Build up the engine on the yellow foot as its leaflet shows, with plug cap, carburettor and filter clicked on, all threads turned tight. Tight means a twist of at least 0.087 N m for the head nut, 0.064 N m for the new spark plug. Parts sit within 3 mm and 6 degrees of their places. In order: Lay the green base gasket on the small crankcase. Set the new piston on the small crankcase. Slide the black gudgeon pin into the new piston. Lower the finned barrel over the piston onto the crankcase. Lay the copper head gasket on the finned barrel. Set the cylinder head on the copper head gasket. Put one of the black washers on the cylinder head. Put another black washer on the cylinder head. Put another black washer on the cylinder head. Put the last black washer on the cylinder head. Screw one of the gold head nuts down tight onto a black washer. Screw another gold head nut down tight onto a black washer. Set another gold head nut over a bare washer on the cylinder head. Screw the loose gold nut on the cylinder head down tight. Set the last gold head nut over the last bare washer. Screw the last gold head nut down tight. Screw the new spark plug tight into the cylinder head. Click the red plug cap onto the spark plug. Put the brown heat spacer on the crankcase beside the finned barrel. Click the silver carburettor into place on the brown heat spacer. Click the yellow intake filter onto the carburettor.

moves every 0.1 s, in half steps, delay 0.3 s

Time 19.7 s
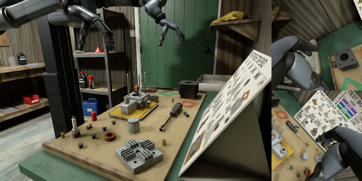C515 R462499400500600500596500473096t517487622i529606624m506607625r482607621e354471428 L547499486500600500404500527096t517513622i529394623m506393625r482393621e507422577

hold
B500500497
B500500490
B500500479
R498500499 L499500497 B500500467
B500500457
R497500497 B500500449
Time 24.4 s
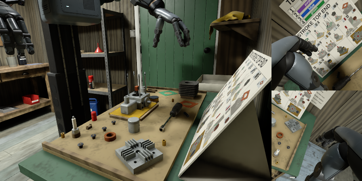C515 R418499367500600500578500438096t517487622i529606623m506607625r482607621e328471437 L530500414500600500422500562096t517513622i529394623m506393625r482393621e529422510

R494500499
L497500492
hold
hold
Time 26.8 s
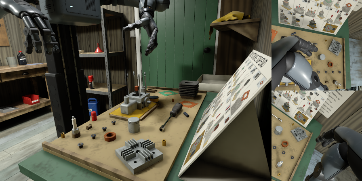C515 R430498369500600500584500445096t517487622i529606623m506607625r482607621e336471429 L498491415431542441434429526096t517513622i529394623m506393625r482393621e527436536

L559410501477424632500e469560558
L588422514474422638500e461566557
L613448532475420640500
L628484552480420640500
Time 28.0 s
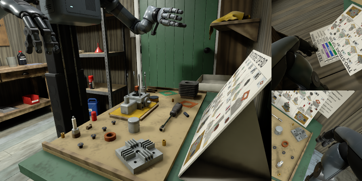C515 R430498369500600500584500445096t517487622i529606623m506607625r482607621e336471429 L549486448579549464533516593096t517513622i529394623m506393625r482393621e499468573

L457586590505450579500e454508534
L449572578506458569500e458506529
L449558564506464558500e464502525
L453544553507470547500e472500518
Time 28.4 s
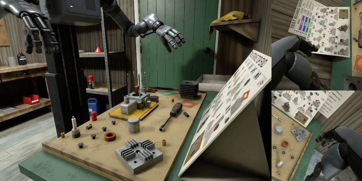C515 R430498369500600500584500445096t517487622i529606623m506607625r482607621e336470429 L544507468545588487484522596096t517513622i529394623m506393625r482393621e490471580

L462530540506478536500e478498514
L472518527504486524500e487500509
L484510515502492514500
hold
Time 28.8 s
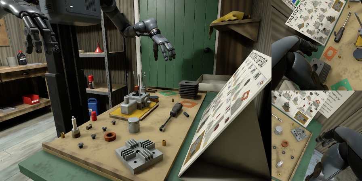C515 R430498369500600500584500445096t517487622i529606623m506607625r482607621e336470429 L532519482509600498455506589096t517513622i529394623m506393625r482393621e482471586

hold
hold
Lm500502500
Lm500519499r501511501
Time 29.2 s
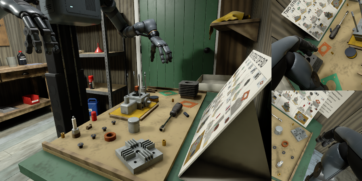C515 R430498369500600500584500445096t517487622i529606623m506607625r482607621e336471429 L529521484500600499451501587096t517513622i529394623m506393625r482393621e480471587

Lm500544486r504542495
Li500501500m500554464r505562468
Lm500540458r503549449
Lm500517471r501521455
Lm500504488
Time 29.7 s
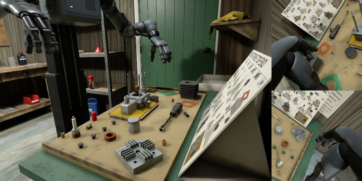C515 R430498369500600500584500445096t517487622i529606623m506607625r482607621e336471429 L529521484500600499451500587091t517513622i529394623m506417622r484411622e480471587

Lm500501494r500500493
Li500501501m500500495
L503500499500506500500t500494502i499511502
L506500496500514500500t500489502i499517500
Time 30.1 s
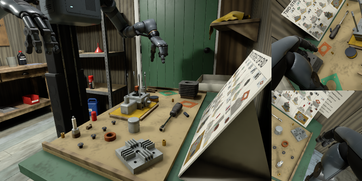C515 R430498369500600500584500445096t517487622i529606623m506607625r482607621e336471429 L529521484500600499451500587071t517513622i529395624m506456580r487460569e480471587

L513500491502526501500t500488501i499513498
L521500488502542501500t500489499i499509492
L528498487500552500500t500490494i500510486
L531498486497558501500t500488486i499511487
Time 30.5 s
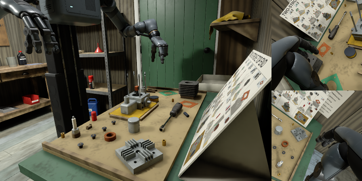C515 R430498369500600500584500445096t517487622i529606623m506607625r482607621e336471429 L530521484500600500455500589059t517507624i528407625m506456575r487460567e482470587

L529498485499558502500t500489486i499510493
L527498484500554500500t500490490i500503498
L522496486500544500500t500497496i500503500
L514496489499532502500t500497499
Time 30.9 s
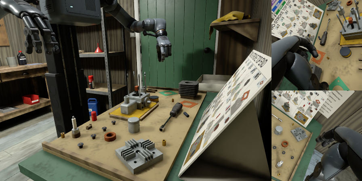C515 R430498369500600500584500445096t517487622i529606623m506607625r482607621e336471429 L536521481500600500495500600032t517489614i527423610m506456575r487460567e498460583

L507498494499518502500t500498499i500502499
L503500499t500493499i499506498m500500498r500500498
L499500502500502500500t500499500i500501500m500501500r500500499
Lt500496499i500504499m500500499r500500498
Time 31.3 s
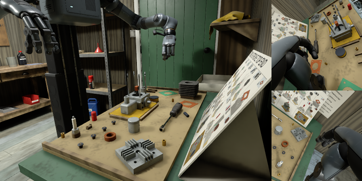C515 R430499369500600500584500445096t517487622i529606623m506607625r482607621e336471429 L540521478500600500523500597025t517483608i526427609m506456575r487460567e504459577

L500500500t500501500i500497501m500500501r500500501
R500504500 L501504498
R500512500e500510500 L500512500e498514499
R500522500e500524500 L500522500e497526501
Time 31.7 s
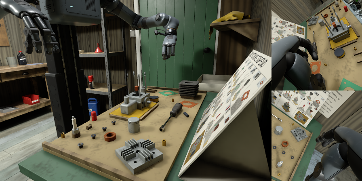C515 R430498369500600500584500445096t517487622i529606623m506607625r482607621e336471429 L540521478500600500526500597019t517479607i526431608m506456574r487460566e504459576

R500534500e500536500 L500534500e499538502
R500544500e500542500 L500544500e500542500
R500552500e501544503 L500552500e498548499
R500550500e501544503 L500550500e498546499
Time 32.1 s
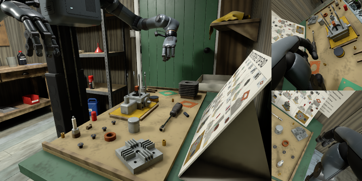C515 R430502369500600500584500445096t517487622i529606623m506607625r482607621e336475429 L540524478500600500526500597021t517479607i526428609m506456575r487460567e504464576

R500548500e501544503 L500548500e498544499
R500542500e500542500 L500542500e500540500
R500538500e500540500 L500540500e499540502
R500536500e500540500 L500538500e499540502
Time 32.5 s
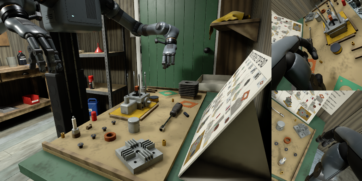C515 R430512369500600500584500445096t517487622i529606623m506607625r482607621e336482429 L540534478500600500526500597021t517479607i526428609m506456575r487460567e504472576

R500540500e500540500 L499540502e499540502
R500542500e500540500 L500542500e499540502
R500540500e500540500 L500540500e500540500
R500538500e500540500 L500538500e500540500
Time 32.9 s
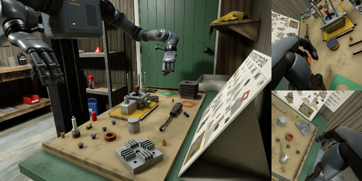C515 R430522369500600500584500445096t517487622i529606623m506607625r482607621e336493429 L540544478500600500526500597021t517479607i526428609m506456575r487460567e504483576

R500540500e500540500 L500538500e499540502
R500540500e500540500 L500538500e500540500
R500540500e500540500 L500540500e500540500
R500538500e500540500 L500538500e500538500
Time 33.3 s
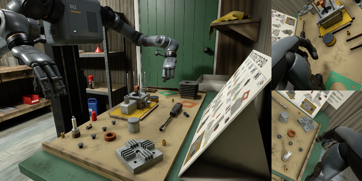C515 R430529369500600500584500445096t517487622i529606623m506607625r482607621e336500429 L540552478500600500526500597021t517479607i526428609m506456575r487460567e504489576

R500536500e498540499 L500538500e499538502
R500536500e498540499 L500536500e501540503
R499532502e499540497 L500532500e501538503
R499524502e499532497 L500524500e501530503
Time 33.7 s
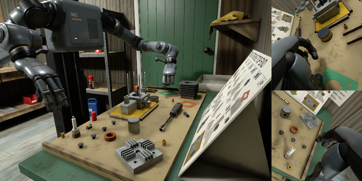C515 R430538369500600500584500445096t517487622i529606623m506607625r482607621e336509429 L540560478500600500526500597021t517479607i526428609m506456575r487460567e504498576

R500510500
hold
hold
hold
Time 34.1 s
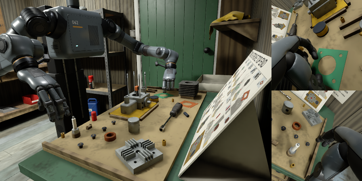C515 R430545369500600500584500445096t517487622i529606623m506607625r482607621e336517429 L540567478500600500526500597021t517479607i526428609m506456575r487460567e504506576

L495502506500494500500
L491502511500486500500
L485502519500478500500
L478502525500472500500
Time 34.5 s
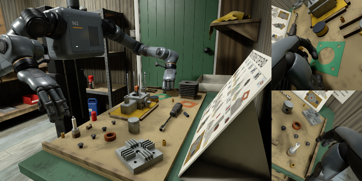C515 R430545369500600500584500445096t517487622i529606623m506607625r482607621e336517429 L540567478500600500526500597021t517479607i526428609m506456575r487460567e504506577

L481502522500476500500
L487500514498482499500
L495500506
hold
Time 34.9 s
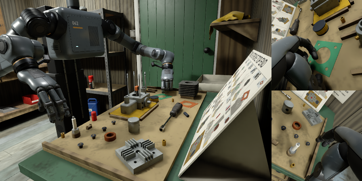C515 R430545369500600500584500445096t517487622i529606623m506607625r482607621e336517429 L537568482500600500511500599021t517479607i526428609m506456575r487460567e500505582

hold
L498510499
L498518499
L498520499
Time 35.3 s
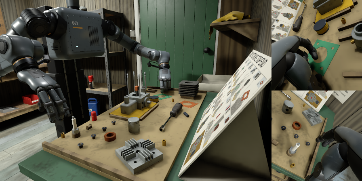C515 R430545369500600500584500445096t517487622i529606623m506607625r482607621e336517429 L535567484500600499503501600021t517479607i526428609m506456575r487460567e497504586

L500516500
L500510500
hold
hold
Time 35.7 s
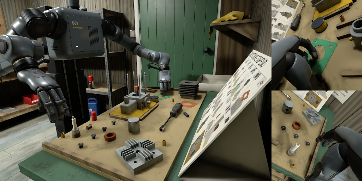C515 R430545369500600500584500445096t517487622i529606623m506607625r482607621e336517429 L535570483500600500503500600021t517479607i526428609m506456575r487460567e497505585

hold
L499502502
hold
L500504500
L500504500502500501500t500498500i500503500
Lt500496500i500505500
L499502502t500496500
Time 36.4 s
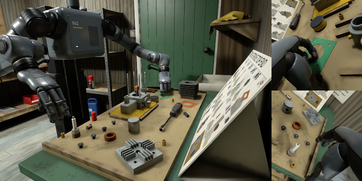C515 R430545369500600500584500445096t517487622i529606623m506607625r482607621e336517429 L535572483500600499503501600021t517479607i526428609m506456575r487460567e496506585

Lt500497500i500505500
Lt500498500i500504500
Lt500498500i500504500
Lt500501500i500501500
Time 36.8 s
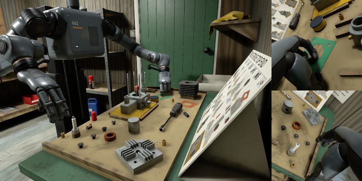C515 R430545369500600500584500445096t517487622i529606623m506607625r482607621e336517429 L535572483500600500503500600015t517476607i526433609m506456575r487460567e497506584

Lt501496499i500505498m500500498r500500498
Lt501491497i499510496m500500497r500500497
Lt501489496i499511495m500500497r500500497
Lt501489496i499512495m500500497r500500497
Lt502489496m500500497r500500497
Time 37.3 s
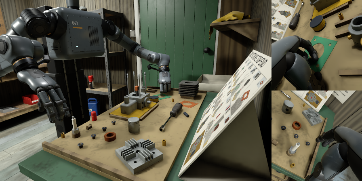C515 R430545369500600500584500445096t517487622i529606623m506607625r482607621e336517429 L535572483500600500503500600013t517475607i526435608m506456574r487460566e497506584

Lm500500497r500500497
Lm500500497r500500497
L500504500
Lm500500497r500499497
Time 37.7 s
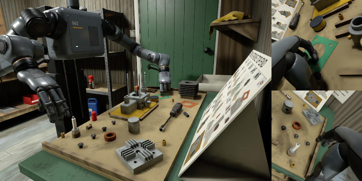C515 R430545369500600500584500445096t517487622i529606623m506607625r482607621e336517429 L535572484500600500503500600012t516474608i526435609m506456570r487460562e497506584

hold
Lt503489496m500500497
L500500500m500499498r500499499
L500496500
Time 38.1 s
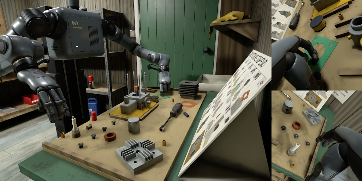C515 R430545369500600500584500445096t517487622i529606623m506607625r482607621e336517429 L535572484500600500503500600012t516474608i526435609m506456566r487459558e497506585

L501486498
L500472496t503492497i499508496m500500499r500499499
L494450489t503495498i500506498
L489426480500504500500
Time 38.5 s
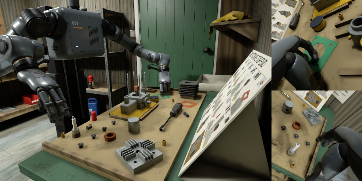C515 R430545369500600500584500445096t517487622i529606623m506607625r482607621e336517429 L535571484500600500503500600012t516474608i526435609m506455564r487458557e497505585

L482406468500514500500
L478394457500526500500i500507497
L473394448500540500500
L468398439500550500500t502493497i500508496
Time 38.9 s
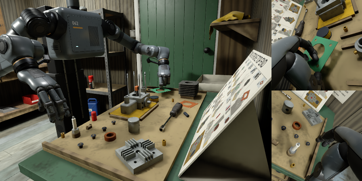C515 R430545369500600500584500445096t517487622i529606623m506607625r482607621e336517429 L533556479500600500508500600012t517474608i526435610m506455563r486457556e500501584

L463408428499558502500t502492497i499509495
L456420418499560502500t502491497i499510495
L448442406501560503500t502490496i499511494
L443464399502560501500t503489496i499512494
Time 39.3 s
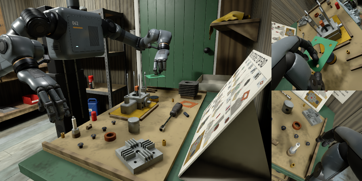C515 R430545369500600500584500445096t517487622i529606623m506607625r482607621e336517429 L527537469501600500536500593012t517474608i526435610m506455563r486457556e508498577

L440486400500558500500
L445504409497552501500t503489495
L457510432499538502500
L472510456500524500500
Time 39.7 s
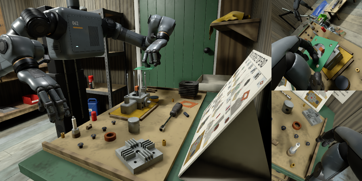C515 R430545369500600500584500445096t517487622i529606623m506607625r482607621e336517429 L516526449501600501573499568012t516474608i526435609m506455563r486457556e520498551

L487506481498512499500
L495502496
Lt503490496i499510495
Lt503494498i499507497
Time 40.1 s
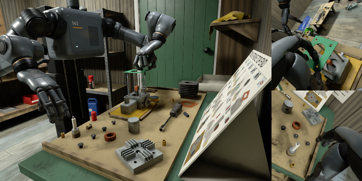C515 R430545369500600500584500445096t517487622i529606623m506607625r482607621e336517429 L507528436500600501588499547012t516474608i526435609m506455563r486457556e521499530

L502500501500498500500t503495498i500506497
L504500502500492500500
L504502502500484500500
L504506502
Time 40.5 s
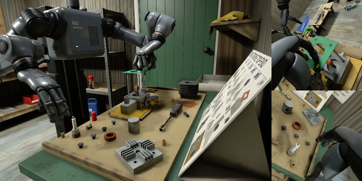C515 R430545369500600500584500445096t517487622i529606623m506607625r482607621e336517429 L507528436500600500588500547013t517474608i526435609m506455563r486457556e521499530

L502510501
L500512500
L500512500
L500512500
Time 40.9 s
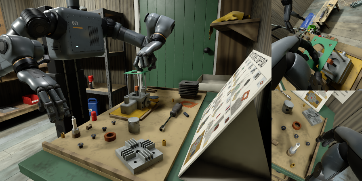C515 R430545369500600500584500445096t517487622i529606623m506607625r482607621e336517429 L508529436500600500584500554013t517474608i526435609m506455563r486457556e521500532

L500510500
L500510500
L500512500
L500512500
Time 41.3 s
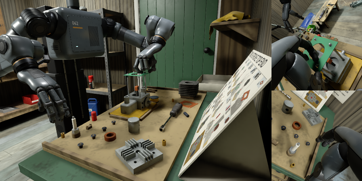C515 R430545369500600500584500445096t517487622i529606623m506607625r482607621e336517429 L508531436500600500585500553013t517474608i526435609m506455563r486457556e520501532

L500510500
L500510500
L500512500
L502512501
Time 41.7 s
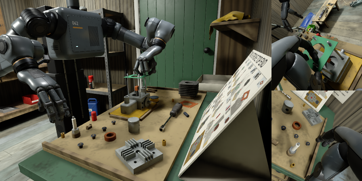C515 R430545369500600500584500445096t517487622i529606623m506607625r482607621e336517429 L508534436500600500585500553013t517474608i526435609m506455563r486457556e520502532

L500510500
L500510500
L500510500
L500510500
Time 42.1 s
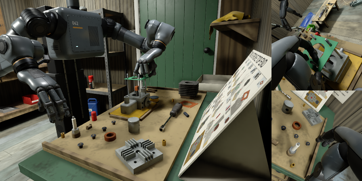C515 R430545369500600500584500445096t517487622i529606623m506607625r482607621e336517429 L508536436500600500585500553013t517474608i526435609m506455563r486457556e519503533

L500512500
L500512500
L500512500
L500510500
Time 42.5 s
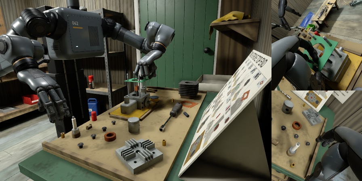C515 R430545369500600500584500445096t517487622i529606623m506607625r482607621e336517429 L508539436500600500585500553013t517474608i526435609m506455563r486457556e519504533

L500510500
L500510500
L500512500
L500512500
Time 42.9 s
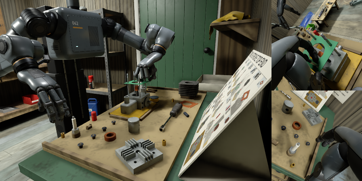C515 R430545369500600500584500445096t517487622i529606623m506607625r482607621e336517429 L508541436500600500585500553013t517474608i526435609m506455563r486457556e519504533

L500510500
L500510500
L500510500
hold
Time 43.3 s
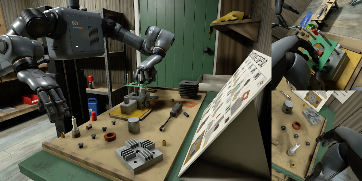C515 R430545369500600500584500445096t517487622i529606623m506607625r482607621e336517429 L508544436500600500585500553013t517474608i526435609m506455563r486457556e518505533

L502502501
hold
hold
hold
